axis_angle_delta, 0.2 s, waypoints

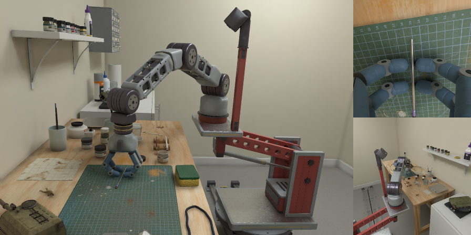R 737 620 1, 1 1 -100, -99 12 -1, 10, tips 18 -13 131, 18 13 130, -18 13 130, -18 -14 130. Base. Camera 647 1461 420, -9 -96 -25, -100 8 5

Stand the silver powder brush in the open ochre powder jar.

position: 0.0 0.0 0.0; gripper: 0.3; thumb: 0.0 0.3 0.0; index: 0.0 -0.5 0.0; middle: 0.0 -0.5 0.0; ring: 0.0 0.5 0.0
base: 0.0 0.0 0.0
